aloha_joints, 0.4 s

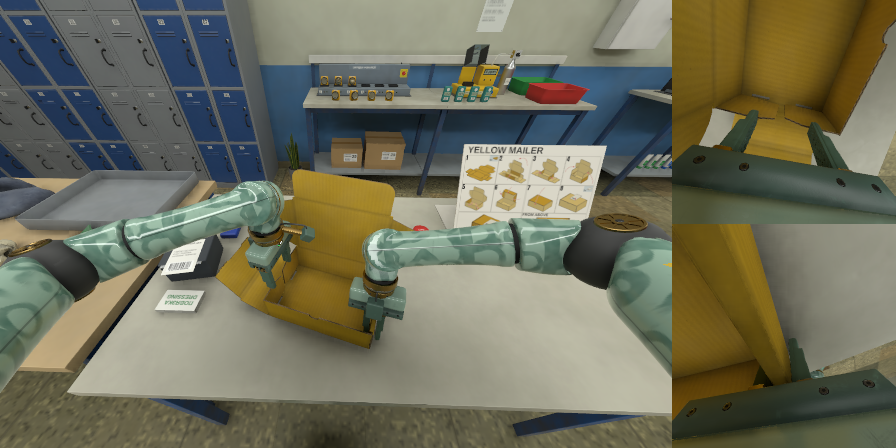R joints 92 18 -110 94 126 -86 110, 385 -54 804, -34 2 -94, -21 -98 6, 15. L joints 75 39 -73 104 110 -116 -3, 484 177 869, 2 -1 -100, -98 22 -2, 70. Torso joints 281. Base. Head 5 43. Camera 168 7 1323, 74 7 -67, 9 -100 0
[1.312, 0.681, -1.278, 1.809, 1.917, -2.020, -0.051, 0.64, 1.611, 0.318, -1.927, 1.649, 2.208, -1.496, 1.914, 0.14, 0.281, 0.000, 0.000, 0.000, 0.092, 0.742]

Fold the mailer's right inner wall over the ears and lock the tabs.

[1.288, 0.673, -1.280, 1.784, 1.894, -2.007, -0.077, 0.65, 1.578, 0.283, -1.943, 1.566, 2.257, -1.540, 1.861, 0.13, 0.279, 0.000, 0.000, 0.000, 0.092, 0.742]
